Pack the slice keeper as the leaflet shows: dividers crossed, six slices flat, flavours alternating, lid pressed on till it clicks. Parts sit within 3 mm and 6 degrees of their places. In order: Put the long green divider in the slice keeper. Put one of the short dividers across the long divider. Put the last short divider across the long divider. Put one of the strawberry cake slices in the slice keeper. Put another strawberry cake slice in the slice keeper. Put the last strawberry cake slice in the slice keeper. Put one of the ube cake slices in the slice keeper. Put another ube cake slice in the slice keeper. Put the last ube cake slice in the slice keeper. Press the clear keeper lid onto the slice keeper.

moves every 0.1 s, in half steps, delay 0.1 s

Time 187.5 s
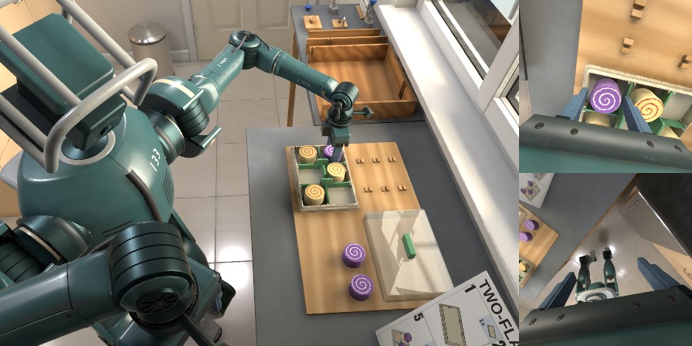C550 R476634292500600501447501415110e405593270 L556726458500600500505500400062e489657490

L500448484
L501452452
L503468421500498500510
L503484404500496502500
L504494398500496502500
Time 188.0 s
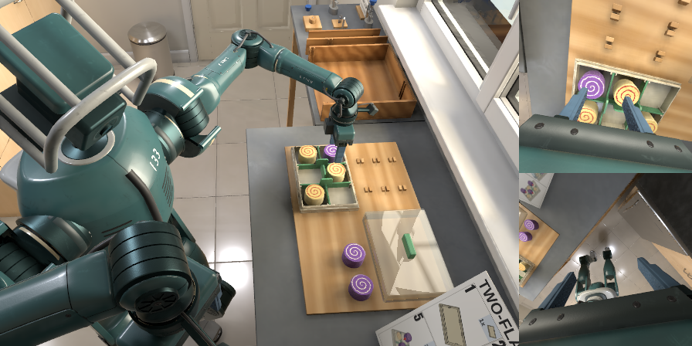C550 R476634292500600501447501415110e405593270 L556716448500600500505500400068e493655489

L504498398500496500500
L502498399500496500500
L502498399500496500500e559468446
L504498400500496498500
L506496400498496499500
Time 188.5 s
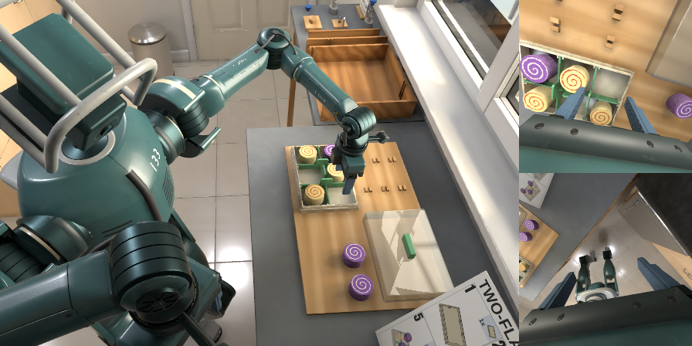C550 R476634292500600501447501415110e405593270 L557715422499600500509500400072e510647477

L504498400498496500500
L504498398498496500500
L504498398500496500500
L504498398500496500500e542478411
L503500403498496500500
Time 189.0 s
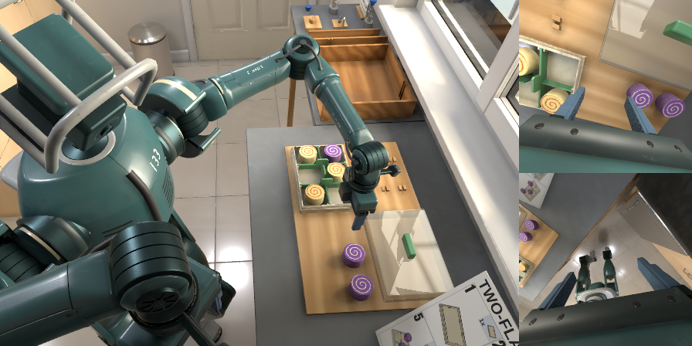C550 R476634292500600501447501415110e405594270 L558715390499600500513500401072e525641456

L504508423498496499500
L502518448
L502516473
L500512492500500500500
hold
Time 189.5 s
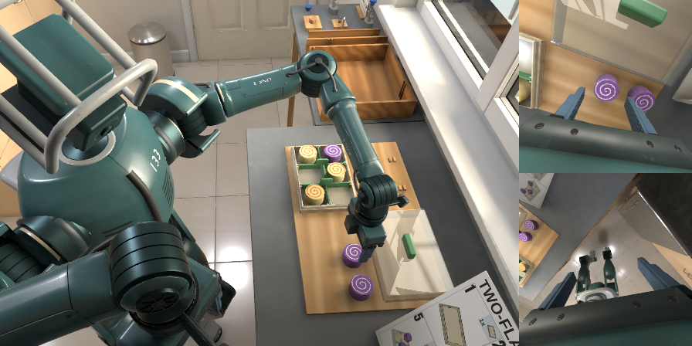C550 R476634292500600501447501415110e405594270 L558718372499600499516499401072e532640440

hold
hold
hold
hold
L500524500500498500500
L500546498
